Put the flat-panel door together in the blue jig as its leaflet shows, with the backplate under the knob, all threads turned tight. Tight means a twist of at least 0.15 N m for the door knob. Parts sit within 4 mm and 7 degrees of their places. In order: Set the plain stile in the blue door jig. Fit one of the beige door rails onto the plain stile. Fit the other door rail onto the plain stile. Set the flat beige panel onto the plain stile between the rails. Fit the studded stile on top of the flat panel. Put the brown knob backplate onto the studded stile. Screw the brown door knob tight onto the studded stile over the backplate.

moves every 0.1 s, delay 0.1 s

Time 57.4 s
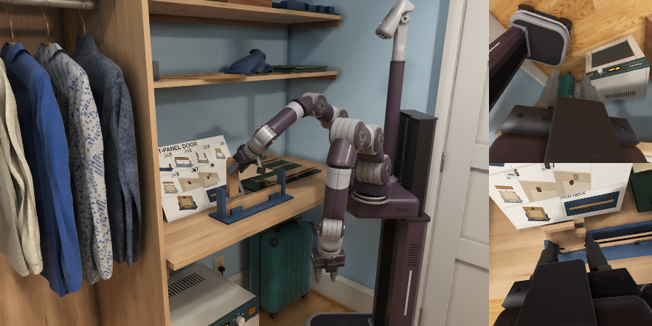C516 R488612608451572550572500570049e566548622 L563677521502595533400505493040e572556517

R496500497
R492501493
R490503490499500500500
R490504491
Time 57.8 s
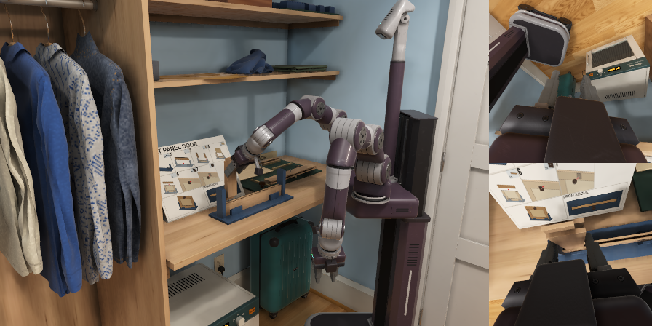C516 R485612606452572550572500569049e564551621 L563677521502595533400505493040e572556517

R494505495
R498507499500499500500
R501507500
R501508500
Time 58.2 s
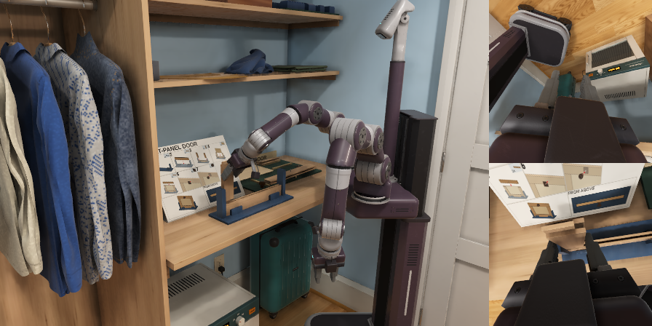C516 R483615604452572549571500570049e561555619 L563677521502595533400505493040e572556517

R501508500
R500507501
R500503501
hold
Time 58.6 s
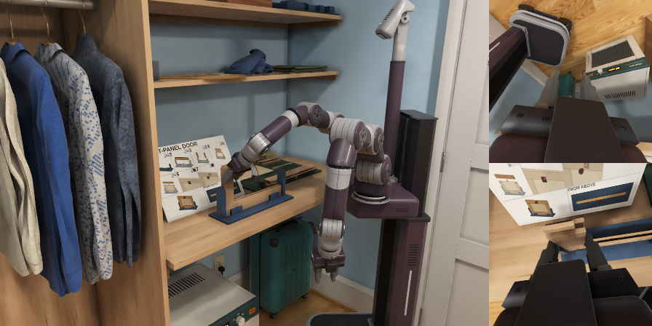C516 R483618604452572549572500570049e561557618 L563677521502595533400505493040e572556517

hold
R500499501
hold
hold
hold
R501499501
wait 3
R501499501500500500513
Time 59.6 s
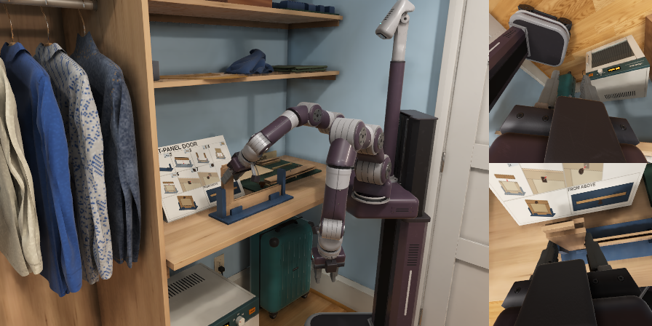C516 R483618604452572549571500570049e561557618 L563677521502595533400505493040e572556517

hold
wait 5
R502499501
hold
hold
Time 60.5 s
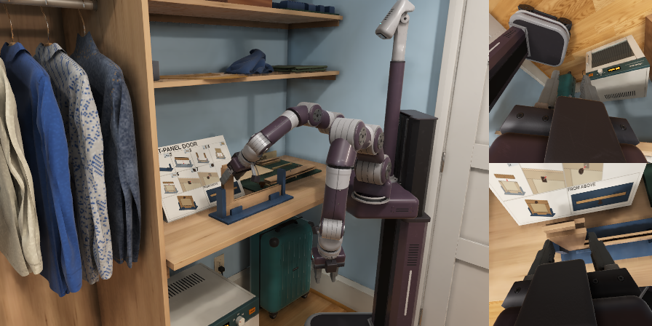C516 R483618603452572549571500570062e561557618 L563677521502595533400505493040e572556517

R502497500
R508489494
R516481489499500500500
R527481496498503498500
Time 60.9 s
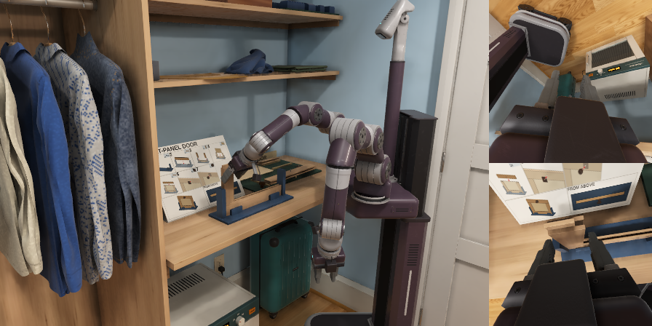C516 R485616602452573549571500570062e562556618 L562677522502595533400505493040e572556517

R536486509498506495500
R540494526497509493500
R540501539496512493500
R535505548496514494500
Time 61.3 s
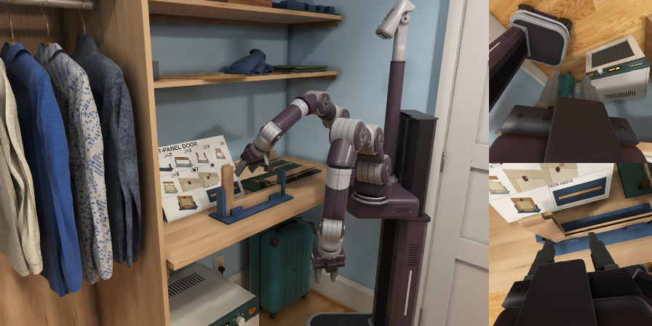C516 R499611607461577550577498563062e568546622 L563677521502594533400505493040e572556517

R529506551497515495500
R523506554498516497500
R519505556498516498500
R515505557499516498500
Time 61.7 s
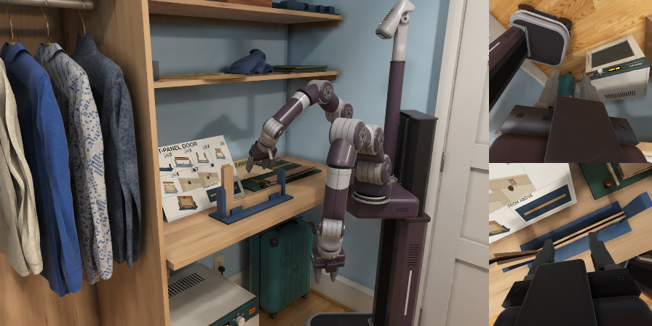C516 R510614628476581553589497546062e573537633 L563677522502594533400505493040e572556517

R512506558500516498500
R510506558500515499500
R509506558501515499500
R509506557501515499500
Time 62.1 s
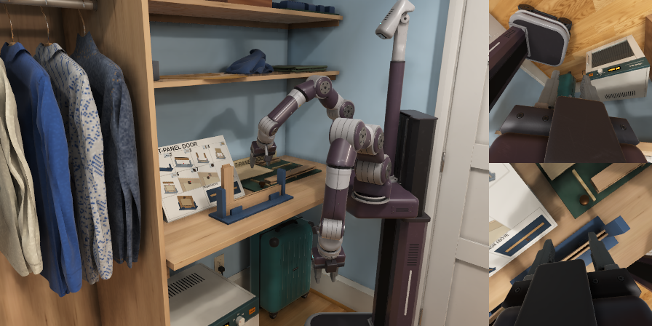C516 R515617652489582556596495526062e574533644 L563677522502594533400505493040e572556517

R508506558501515498500
R508506557502515498500
R507507557502514499500
R507508556501514499500
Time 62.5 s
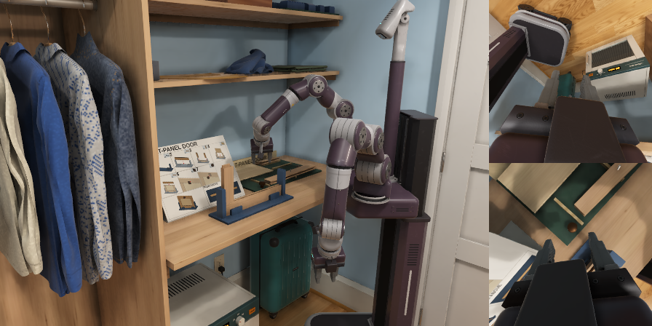C516 R518619675504581558600493504062e571533653 L563677522502594533400505493040e572556517

R507508557501514499500
R506508557501514499500
R505508557501513500500
R506509556501513500500
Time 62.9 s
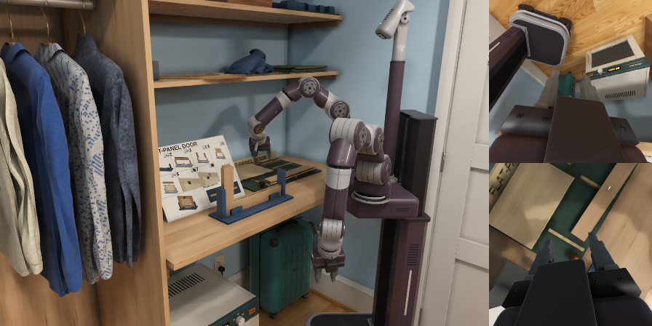C516 R520623698517581556598491484062e567535663 L563677522502594533400505493040e572556517

R506509556501513500500
R506509556501512500500
R507509556501512500500
R507509556501512501500
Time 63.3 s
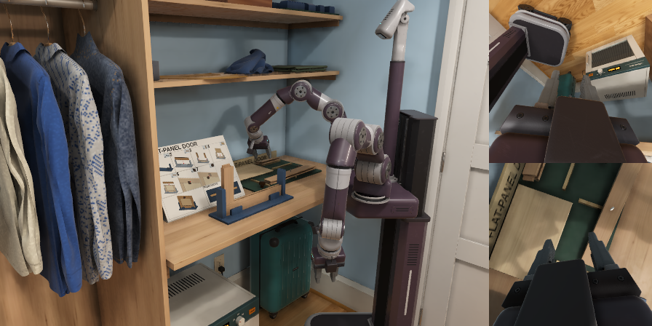C516 R522627721527581552594490466062e562540675 L563677522502594533400505493040e572556517

R507508556501512502500
R508508556501512502500
R508508556502511503500
R508508556502511504500
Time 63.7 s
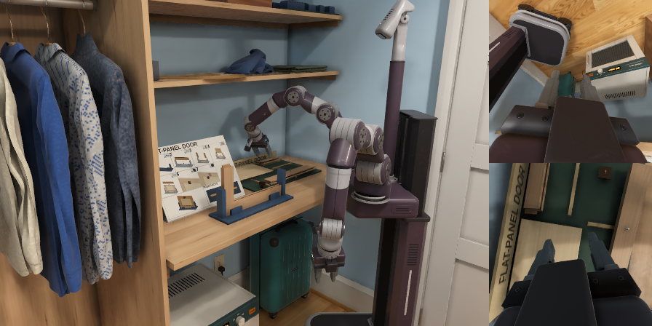C516 R525631744535581547586492450062e558547689 L563677522502595533400505493040e572556517

R508507556503511505500
R507507557504511506500
R506506557505511507500
R505505558506511508500
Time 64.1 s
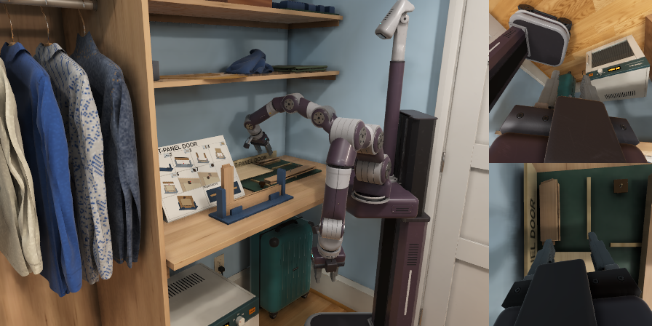C516 R528634768536582544577500436062e557557703 L563677522502595533400505493040e572556517

R504504555506509509500
R503503535505505506500
R502500514503502502500
hold
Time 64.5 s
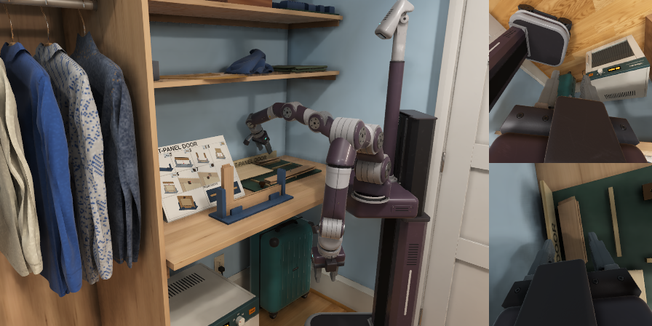C516 R529636785534583545569511428062e558568714 L563677522502595532400505493040e572556517

hold
hold
hold
R501500500
R500500499
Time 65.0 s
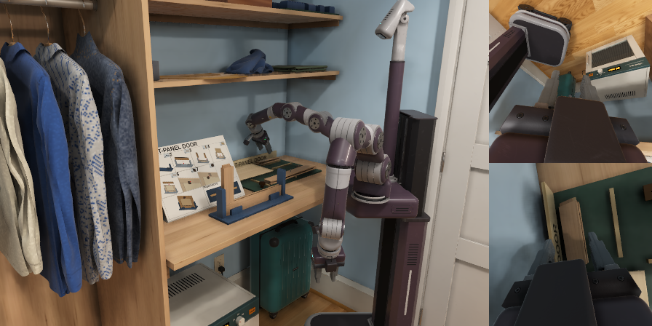C516 R529635785534582545568511428062e557569714 L563677522502595532400505493040e572556517

hold
hold
hold
R502514499
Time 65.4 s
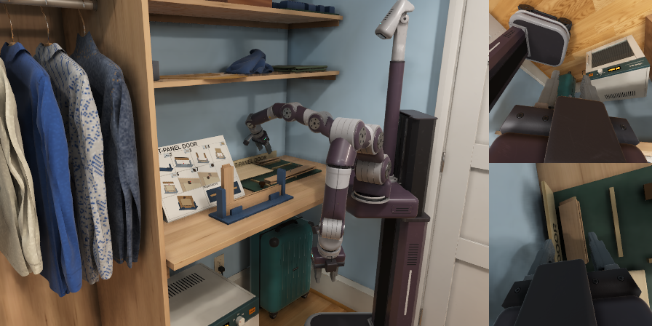C516 R529636785534582545569511428062e557569714 L563677522502595532400505493040e572556517

R502528498
R501531499
R500524500
R499518500
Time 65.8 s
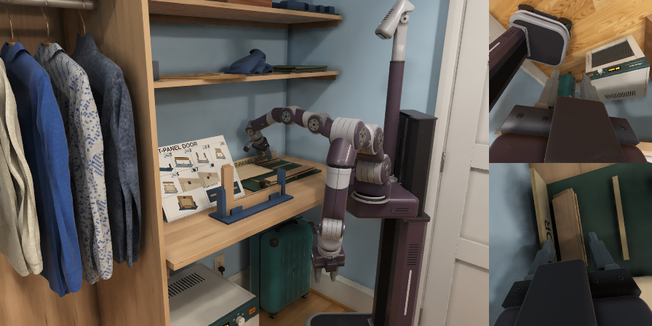C516 R529646785534582545568511428062e556573715 L563677522502595532400505493040e572556517

R500514500
R501510500
R501505499499500500500
R503500497497500498500
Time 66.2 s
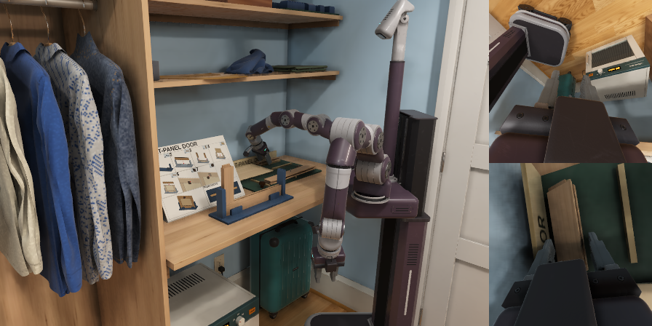C516 R529652785534582545568511428062e555578715 L563677522502595532400505493040e572556517

R505496495495500496500
R507495494495500495500
R507495494495500496500
R505496496497500497500
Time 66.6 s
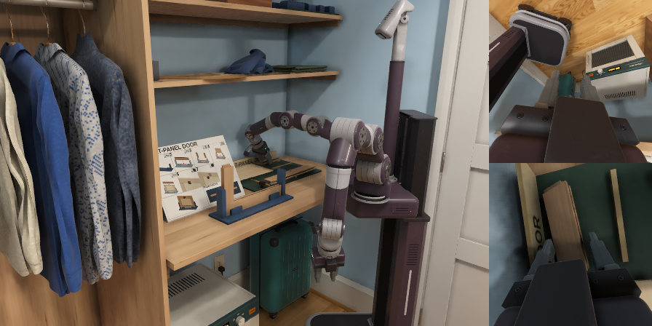C516 R530651783539583540569502428062e555579716 L563677522502595532400505493040e572556517

R502498498499500499500
hold
R501499500500500500460
R501499500500500500460
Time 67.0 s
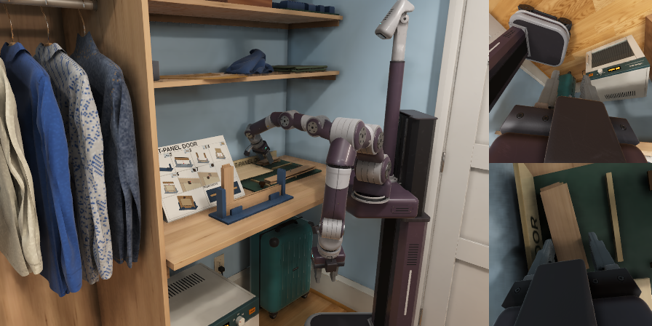C516 R531650782540583538569500428062e555579716 L563677522502595532400505493040e572556517

R501499500500500500460
R501499499500500500490
R501499499500500500490
R501499500500500500490
hold
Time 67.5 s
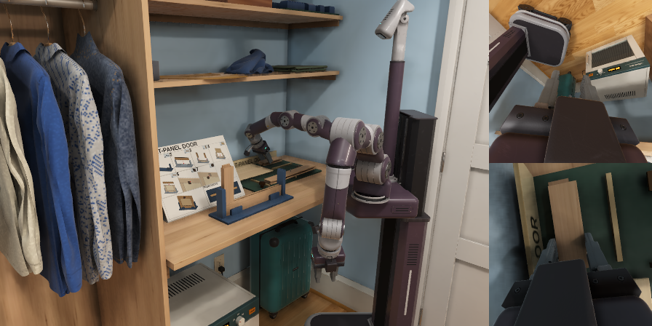C516 R531650782540583538569500428049e555579716 L563677522502595532400505493040e572556517

hold
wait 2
R501485500
R501471497501501501500
R500469484503504502500
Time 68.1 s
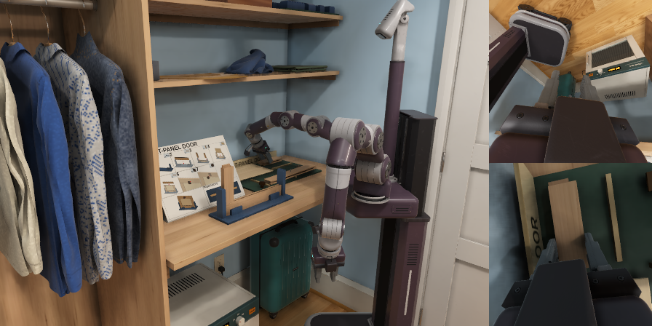C516 R531648783540583538569500428049e555578716 L563677522502595532400505493040e572556517

R500476468506507503500
R498484454508510506500
R496490447510512508500
R494493446510512510500
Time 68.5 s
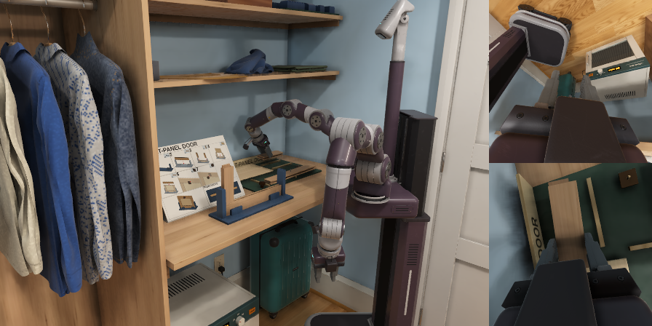C516 R530638771539582542562510422049e556563707 L563677522502595532400505493040e572556517

R493493447510512512500
R493493449509511514500
R493491450508510515500
R492490452508509515500
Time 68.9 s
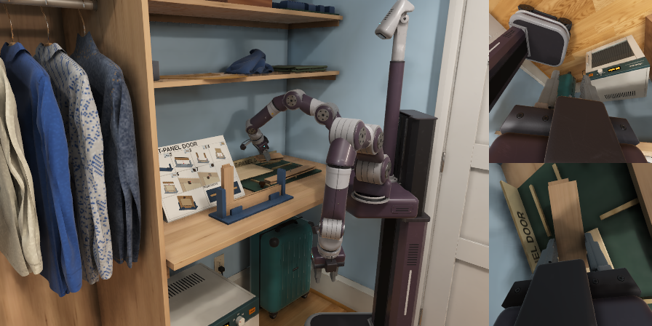C516 R527636749532581549545532417049e558550693 L563677522502595532400505493040e572556517

R491489453507509516500
R490489454506508517500
R489488456506508517500
R489487458505507517500
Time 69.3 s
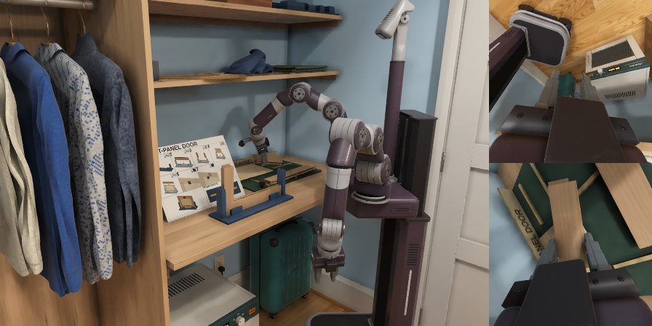C516 R522631729519582555525550417049e563542680 L563677522502595533400505493040e572556517

R488487459504506518500
R489486459503506519500
R489485459503506519500
R489485461502505519500
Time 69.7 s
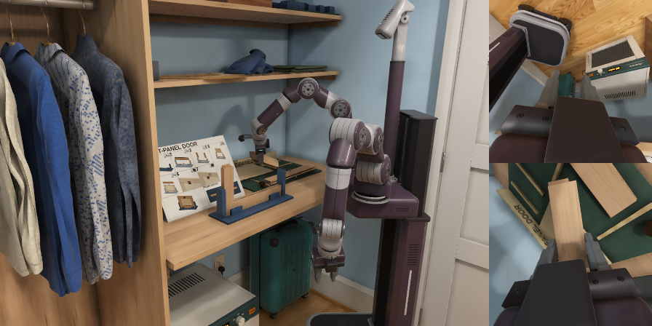C516 R517626712503580560503560420049e569536669 L563677522502595533400505493040e572556517

R489485462501504519500
R490485462500504519500
R491485462499505520500
R492485463499505520500
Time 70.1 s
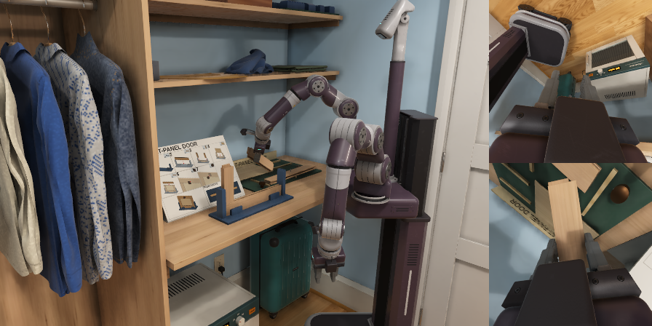C516 R512619695485577562481559422049e576533662 L563677522502595533400505493040e572556517

R494486464498505519500
R496486465497504519500
R499487466497505519500
R502488466496505519500
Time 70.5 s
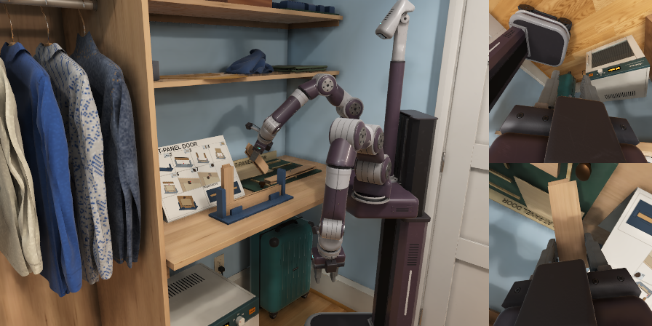C516 R509613679468571562459549423049e582532656 L563677521502595533400505493040e572556517

R506490468495505518500
R510492469495506518500e511495491 Le500500501
R515495471494506518500e509493490 Le500500502
R521498472493506518500e511493491 Le501500502
